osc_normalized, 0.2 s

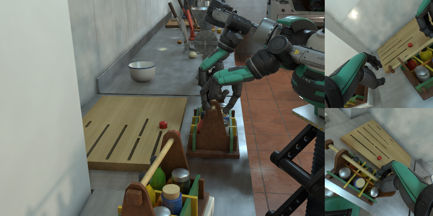R 403 -104 163, -15 8 -98, 92 -36 -17, 7, tips 15 38 125, 22 61 125, 3 59 123, -10 40 66, -22 39 60. L 490 95 190, 24 -13 -96, -83 49 -27, 32, tips 15 -23 125, 23 -70 125, 6 -70 125, -10 -40 66, -21 -39 60. Base. Camera 896 930 549, -27 -89 -36, -95 30 -3

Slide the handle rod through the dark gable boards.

[-0.020, -0.043, 0.000, 0.000, 0.000, 0.000, 1.00, 0.000, 0.000, 0.000, 0.000, 0.000, 0.000, 0.000, 0.000, 0.000, 0.000, 0.000, 0.000, 0.000, 0.000, 0.000, 0.000, 0.000, 0.000, 0.000, 0.000, 0.000, 0.32, 0.000, 0.000, 0.000, 0.000, 0.000, 0.000, 0.000, 0.000, 0.000, 0.000, 0.000, 0.000, 0.000, 0.000, 0.000, 0.000, 0.000, 0.000]
